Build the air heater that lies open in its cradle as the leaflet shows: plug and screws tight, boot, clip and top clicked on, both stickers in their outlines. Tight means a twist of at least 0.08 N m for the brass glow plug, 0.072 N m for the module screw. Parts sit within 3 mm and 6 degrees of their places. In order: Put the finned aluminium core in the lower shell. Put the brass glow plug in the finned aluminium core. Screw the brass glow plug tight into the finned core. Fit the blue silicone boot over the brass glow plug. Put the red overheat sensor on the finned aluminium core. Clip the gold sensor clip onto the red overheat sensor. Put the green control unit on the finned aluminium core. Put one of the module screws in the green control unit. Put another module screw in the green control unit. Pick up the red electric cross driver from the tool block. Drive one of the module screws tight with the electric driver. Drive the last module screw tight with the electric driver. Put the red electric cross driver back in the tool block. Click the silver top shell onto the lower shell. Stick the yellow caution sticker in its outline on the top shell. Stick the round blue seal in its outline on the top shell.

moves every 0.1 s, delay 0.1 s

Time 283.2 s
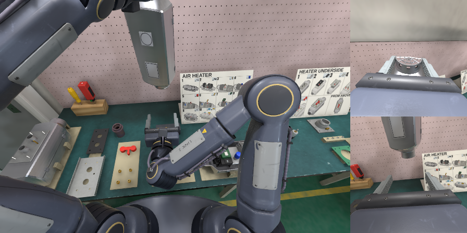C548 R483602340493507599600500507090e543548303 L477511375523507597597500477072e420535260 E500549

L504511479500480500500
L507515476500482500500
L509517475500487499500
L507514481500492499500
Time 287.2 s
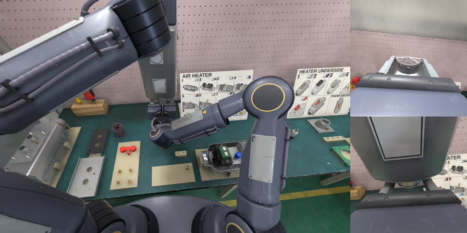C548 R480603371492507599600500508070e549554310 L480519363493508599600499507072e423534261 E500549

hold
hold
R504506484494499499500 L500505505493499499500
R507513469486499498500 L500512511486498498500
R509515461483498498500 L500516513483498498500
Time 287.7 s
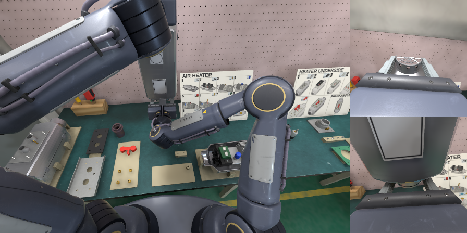C548 R481604369492511599600499508070e550553309 L480520364492511599600499508072e424534261 E500549

R509514461482498497500 L499518513483498498500
R509512462482497497500e518489482 L498520513483497497500
R509511462482497497500 L498521512483497497500
R510509463483497497500 L499523510483497497500
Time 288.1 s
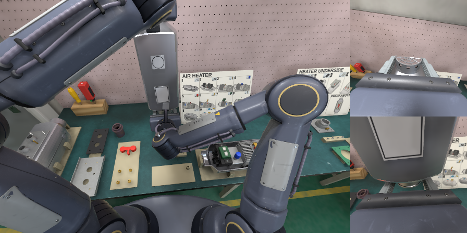C548 R484610354490536593599497512070e556547302 L480528370490536593599497512072e428534270 E500549

R510508462483496497500 L498525509483496497500
R511507463483496497500 L496527508483495497500
R512506464482495496500 L495529508483495497500
R513505465483495496500 L494530506483495496500e508508523
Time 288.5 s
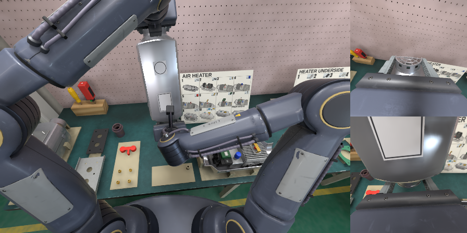C548 R489614339488557581598496518070e564543292 L479538374488558581598496518072e433535278 E500549

R513504467484495496500 L494530504484494496500
R515503468483494496500e522496471 L493532502484493496500
R517502469483493495500 L492533501484493496500
R518501471484493495500 L491534499485492495500
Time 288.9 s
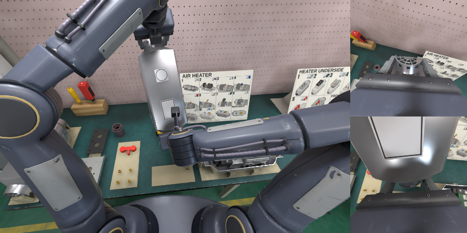C548 R494616326486576564596495527070e573540280 L476551377486576563596495527072e436538286 E500549

R518500472484493495500 L490535497485492495500
R518500475485492494500 L489535494486491495500
R520500478485491494500e508498472 L489535493486490495500
R521500480486490494500e512503485 L488537490486489494500
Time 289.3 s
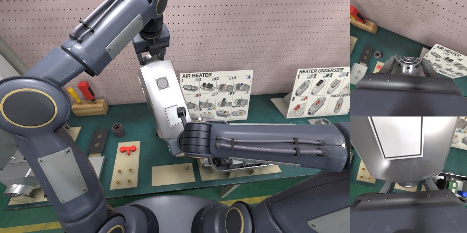C548 R501616315486589544592495539070e579538266 L472566376487589544592495539072e436541292 E500549

R522500482487490493500e519510502 L488537488486489494500
R523500485488489493500e523515515 L487536485487488493500
R524499488488488493500 L487535483488487493500
R524500491489488493500 L488533481490486493500
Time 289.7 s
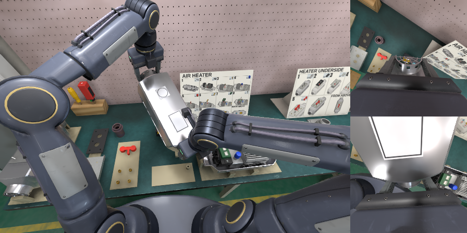C548 R510616308489596524584496554070e587541264 L467581372490597524584496554072e432543294 E500549

R524501494490487493500 L488533479491486493500
R523502498491487493500 L488531478492485493500
R523503500492486492500 L488532476492484493500
R523504503493486492500 L488530474493484493500
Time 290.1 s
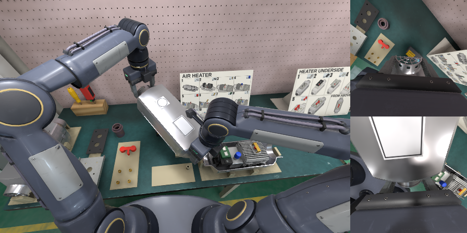C548 R520617306496600509571497570070e594548272 L463595364496600509572497569072e425543291 E500549

R522504506494485493500 L489529473494483493500e483498485
R521505509495485493500 L490527472495483494500
R519506511496484494500 L492526471496483494500
R518506513497484494500 L493524469496482494500
